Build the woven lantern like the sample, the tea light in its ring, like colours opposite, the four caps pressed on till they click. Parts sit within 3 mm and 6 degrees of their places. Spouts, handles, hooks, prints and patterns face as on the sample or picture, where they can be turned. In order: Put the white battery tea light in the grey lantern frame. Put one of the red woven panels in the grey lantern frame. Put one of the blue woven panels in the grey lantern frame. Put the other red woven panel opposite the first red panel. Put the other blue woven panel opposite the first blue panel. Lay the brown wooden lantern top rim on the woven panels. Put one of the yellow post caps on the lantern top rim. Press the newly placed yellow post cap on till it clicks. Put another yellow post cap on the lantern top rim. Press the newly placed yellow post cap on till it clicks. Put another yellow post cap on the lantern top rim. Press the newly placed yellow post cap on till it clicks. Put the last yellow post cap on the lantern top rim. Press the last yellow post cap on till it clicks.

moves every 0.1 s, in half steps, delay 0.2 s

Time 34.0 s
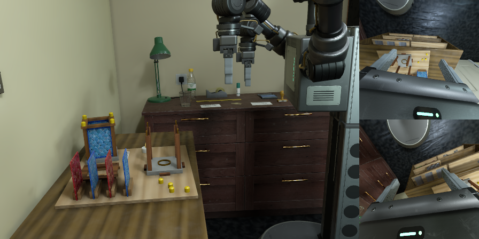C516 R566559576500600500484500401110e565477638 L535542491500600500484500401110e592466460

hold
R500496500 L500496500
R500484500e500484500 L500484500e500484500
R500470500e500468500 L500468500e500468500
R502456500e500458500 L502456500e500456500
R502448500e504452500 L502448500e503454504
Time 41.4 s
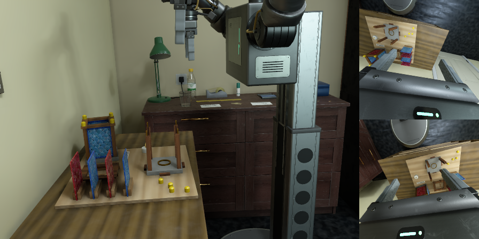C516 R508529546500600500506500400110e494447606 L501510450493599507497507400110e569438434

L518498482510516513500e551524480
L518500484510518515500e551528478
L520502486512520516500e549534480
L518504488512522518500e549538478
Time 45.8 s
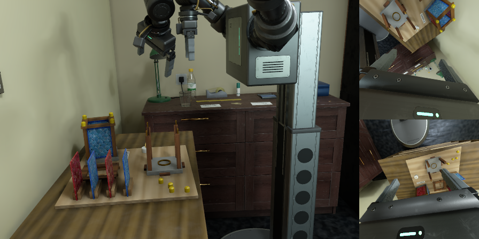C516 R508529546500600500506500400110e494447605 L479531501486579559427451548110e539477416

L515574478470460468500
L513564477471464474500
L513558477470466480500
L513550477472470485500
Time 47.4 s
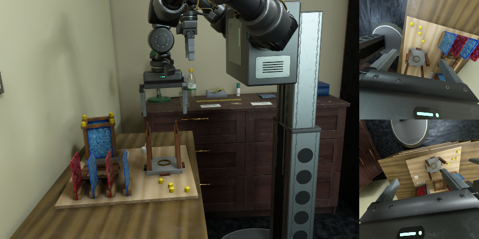C516 R508529546500600500506500400110e494447606 L486565487500600500400500493110e511470436

R500500502 L500498502500500500460
R493500511500504500500 L499490506500500500460
R485500522500508500500e501488524 L496482514500500500460
R470500545500516500500e502482549 L488480537498500500460
R458498565500522500500e492490570 L478484564498500500470
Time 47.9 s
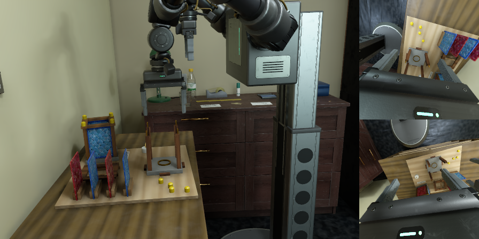C516 R507530547500600500503500400110e494446608 L486563488500600501400500493090e510469437

R446498582500528500500e482502584 L469490589
R441500592500530500500e481506590 L464496602
R439502593500532500500e487508593 L461504606
R439500589500532500500e495508592 L463508604
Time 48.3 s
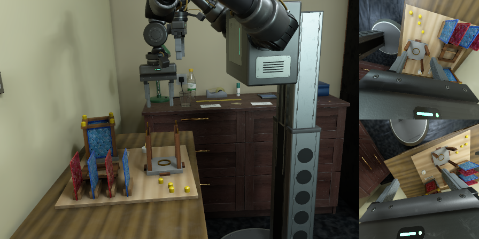C516 R498529560500600500487500401110e492445619 L481561501500600499400500493060e503466447

R441500590500532500500e512496588 L465514605
R441498590502532500500e516492583 L465518605
R441498592502532500500e513502578 L466526603
R439500589500530500500e518502571 L466536599
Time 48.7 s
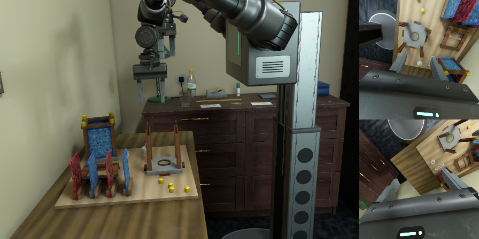C516 R485530580500600500465500406110e491446639 L473563523500600499400500493060e491466468

R439500585500530502500e525494561 L467548593
R444498582502530502500e520498555 L467558589
R456498569502526500500e511506544 L472568579
R463500554500520500500 L476580568
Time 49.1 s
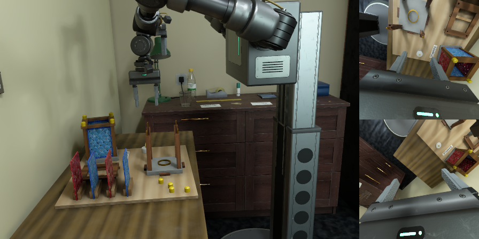C516 R473530598500600500445500417110e495446654 L466572544501600499400501493060e483473489

R473500537500512502500 L479592554
R483500520502508502500 L483598540
R493498509502504500500 L491598525e491572539
L495588511
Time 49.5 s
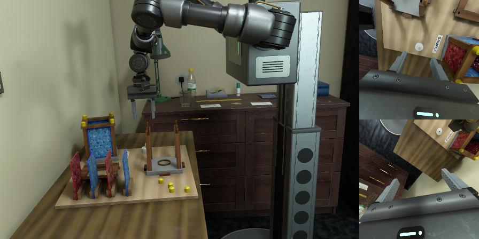C516 R466530609500600499435499424110e497447662 L461589558501600499400501493060e479486506

R502500498 L498572504
L498552502
L498532500
L500516498
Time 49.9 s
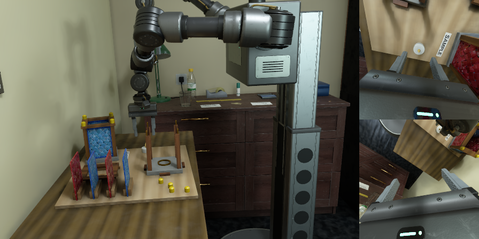C516 R465529609500600500434500425110e497447662 L460606561501600500400500493060e477501513

L500506498
hold
hold
hold
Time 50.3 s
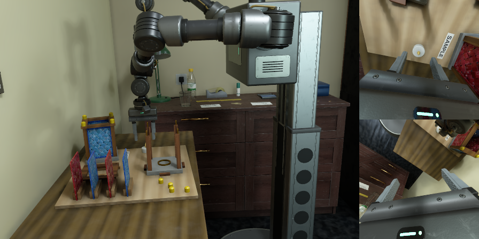C516 R465529609500600500434500425110e497448662 L460610561500600500400500493060e477504514

L502512498
L504526498
L504540498
L500546500
L500542500e504538498
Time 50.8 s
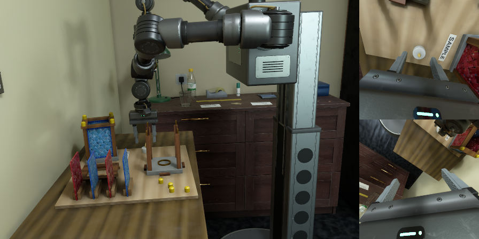C516 R465529609500600500434500425110e497448662 L461613561500600500400500493060e477507514

L500528500e503534494
L500512500
hold
hold
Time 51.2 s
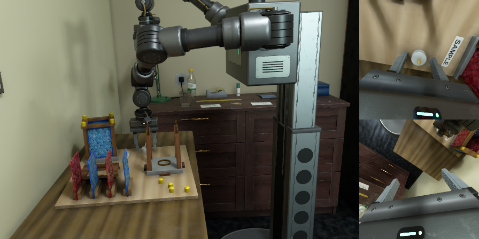C516 R465530609500600500434500425110e497448662 L461621561500600500400500493060e478514514

L500500500500500502471
hold
hold
hold
hold
